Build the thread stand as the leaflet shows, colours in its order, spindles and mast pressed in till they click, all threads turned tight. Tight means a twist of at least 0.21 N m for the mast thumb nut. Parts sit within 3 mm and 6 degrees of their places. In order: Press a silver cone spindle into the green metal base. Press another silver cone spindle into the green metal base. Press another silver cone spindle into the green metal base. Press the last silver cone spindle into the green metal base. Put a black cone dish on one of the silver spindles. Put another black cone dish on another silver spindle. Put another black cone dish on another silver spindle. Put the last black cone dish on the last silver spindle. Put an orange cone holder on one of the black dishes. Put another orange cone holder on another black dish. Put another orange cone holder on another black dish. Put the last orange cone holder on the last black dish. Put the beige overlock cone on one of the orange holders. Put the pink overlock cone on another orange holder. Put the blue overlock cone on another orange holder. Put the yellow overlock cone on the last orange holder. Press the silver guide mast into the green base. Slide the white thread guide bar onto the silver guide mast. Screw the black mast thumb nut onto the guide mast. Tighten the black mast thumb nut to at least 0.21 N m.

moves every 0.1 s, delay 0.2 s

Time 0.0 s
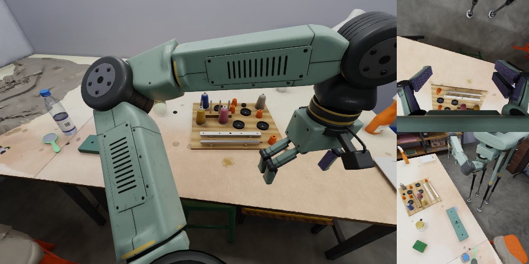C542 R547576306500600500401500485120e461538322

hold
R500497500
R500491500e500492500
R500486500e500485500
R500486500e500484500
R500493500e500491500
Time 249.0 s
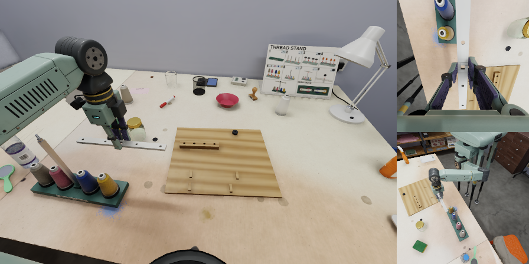C542 R432589343501600500512499599021e409547257

R447473496
R447472497500502501500
R450474497
R456477498500501501500
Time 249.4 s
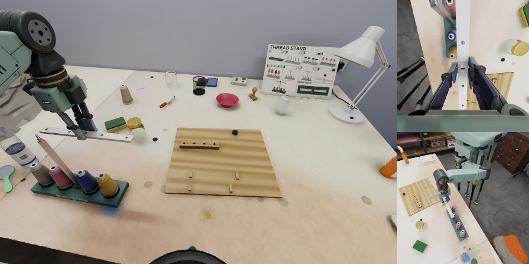C542 R410577341501600500514500599021e410544256

R467483498500501501500
R478489499
R489495500
hold
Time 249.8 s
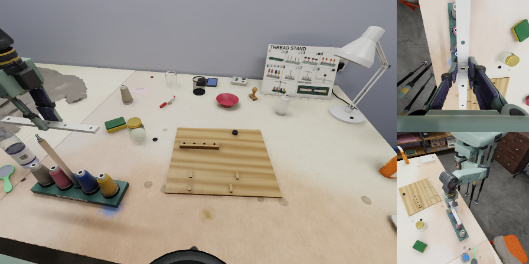C542 R394569340501600500516500599021e411541258

hold
hold
hold
hold
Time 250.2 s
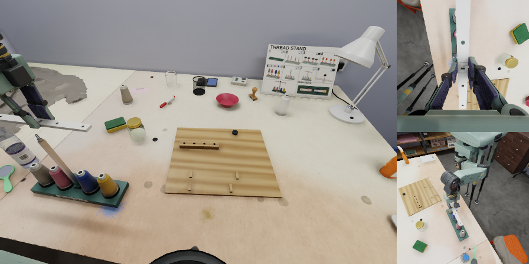C542 R392568340500600500516500599021e412541259

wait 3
R496503495
R491507490
R489510487
R491511489500500501500
R495512494
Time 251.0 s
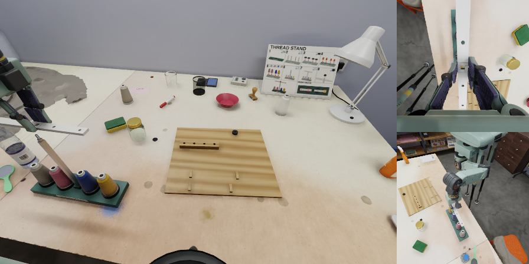C542 R389570337500600500517500599021e411543256

R499511498
R500512499
R500512500
R500512500
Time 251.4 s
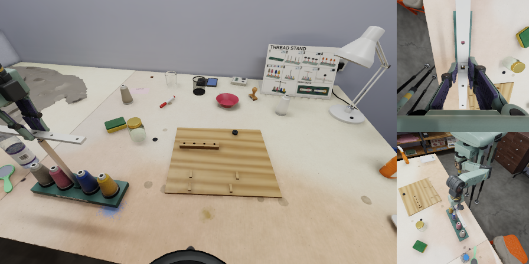C542 R388575335499600500516500599021e410545253

R500509500
R500506500
hold
hold
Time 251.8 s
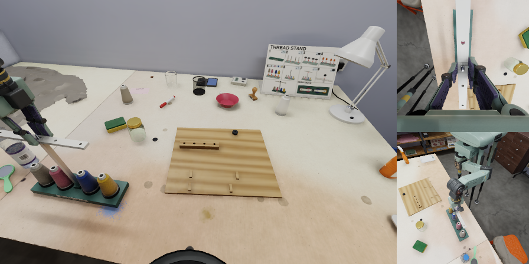C542 R388579335499600500516500599021e409547252

R500502500500500500518
hold
hold
hold
hold
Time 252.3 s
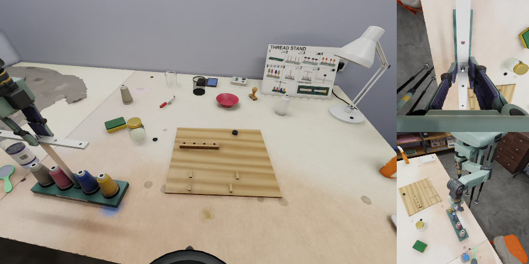C542 R388579335499600500516500599029e409547252

hold
hold
hold
hold
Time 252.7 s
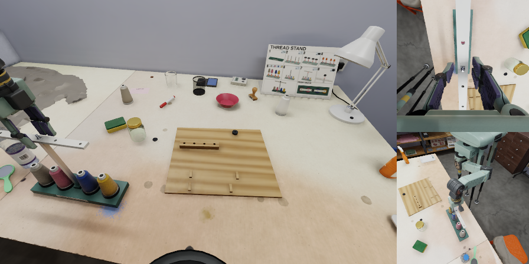C542 R388579335499600500516500599040e409547252

hold
R500489500
R501479501
R509475506
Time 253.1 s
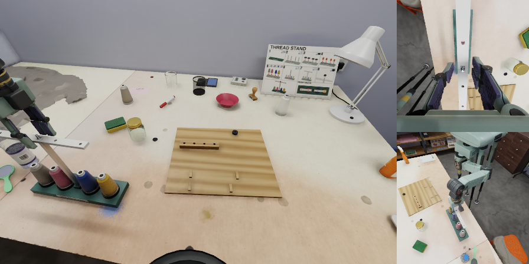C542 R388579335499600500516500599040e409546252

R519481512500500500504
R532493522
R542503529
R547510532e502504525
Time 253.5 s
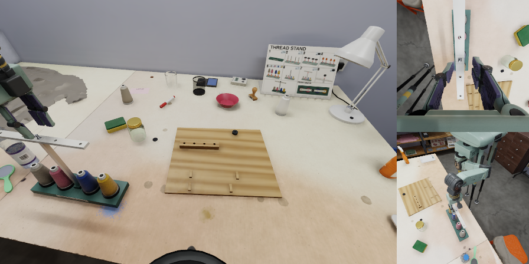C542 R393570339499600501516500599043e411542257

R549512532e503504527
R550512531500500499500
R550512530
R549512530
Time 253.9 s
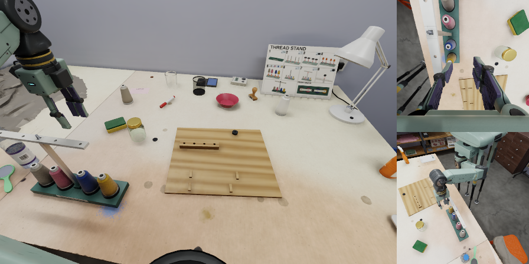C542 R412574352499600500516500599044e413543268

R550512530
R550512529
R552512528
R552512527
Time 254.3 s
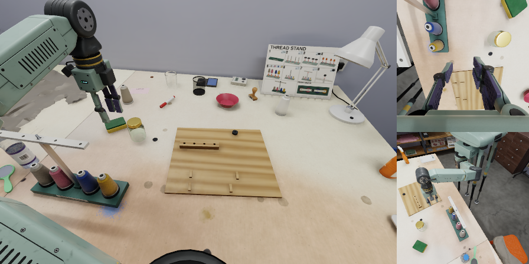C542 R433579364499600500516500599044e417543280

R552512527
R552512526
R551512525
R552512524
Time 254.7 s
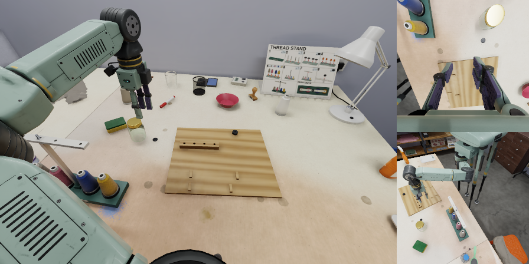C542 R454584375499600500516500599044e425543294

R554512524e527508535
R554512524
R554512523
R553512522
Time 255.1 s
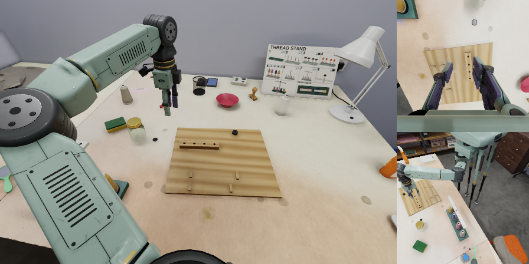C542 R475589385499600500516500599044e436545309

R554512521
R555512521
R556512520
R555512519
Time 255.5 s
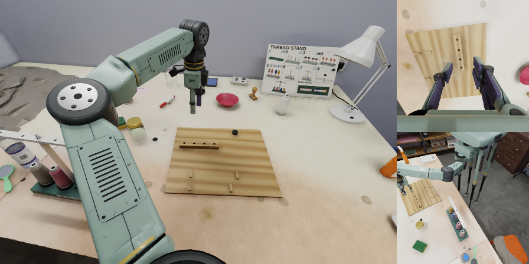C542 R497594395499600500516500599044e451547321

R554512519
R554512518
R552514516
R544524513
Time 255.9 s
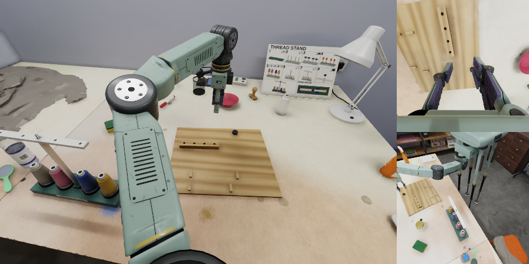C542 R520599403499600500516500599044e471551331

R535535511501500499500
R523544508
R513546505
R507547503
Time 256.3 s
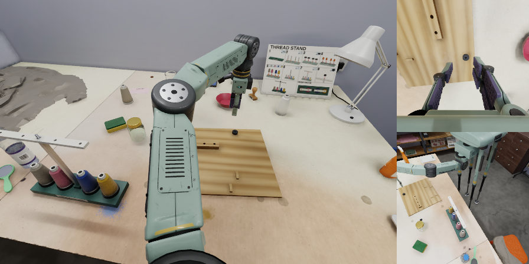C542 R537610408500600500516500599044e484558335

R504545502
R501535501
R500524499
R499512500500500500500
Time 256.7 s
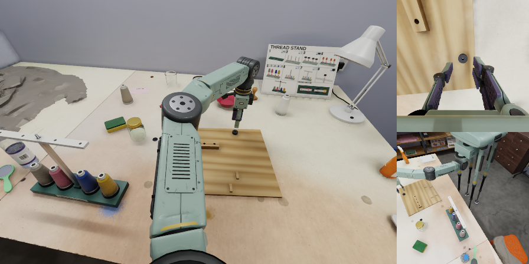C542 R540628409500600500516500599044e485567337

R500504500
hold
hold
hold
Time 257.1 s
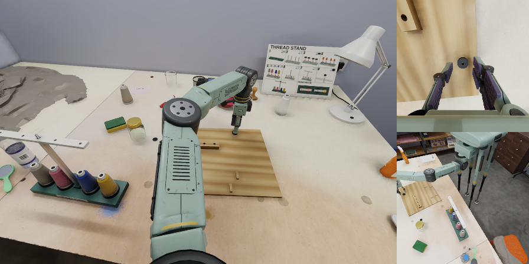C542 R540633409500600500516500599044e485568337

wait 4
R501508500
R501515501500500500493
R501518500
R500514500
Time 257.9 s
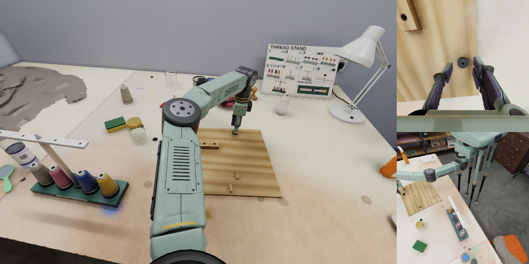C542 R540635409500600500516500599044e485570337

R500508500
hold
hold
R500500500500500500463
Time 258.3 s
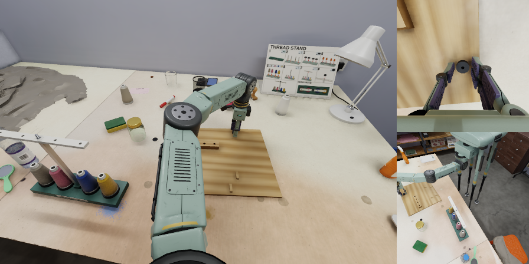C542 R540639409500600500516500599037e485571337

hold
hold
hold
hold
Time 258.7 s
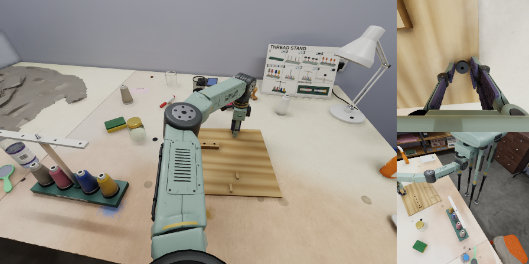C542 R540639409500600500516500599027e485572337

hold
hold
hold
R499491499
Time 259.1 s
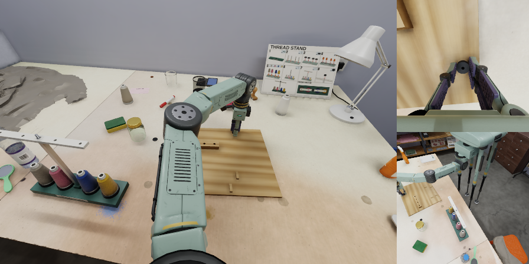C542 R540639409500600500516500599026e485572337

R495482497500499500500
R482473492500497500500
R469472485500494500500
R458471481500492500500
R453474478499490500500
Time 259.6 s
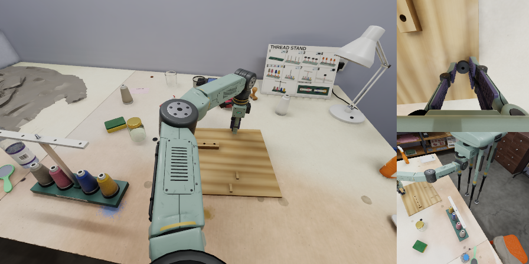C542 R535632407500600501514499599026e476566335

R451477477499490500500
R450478477499490500500e452487478
R449478477499490500500e454487475
R450479477498490500500
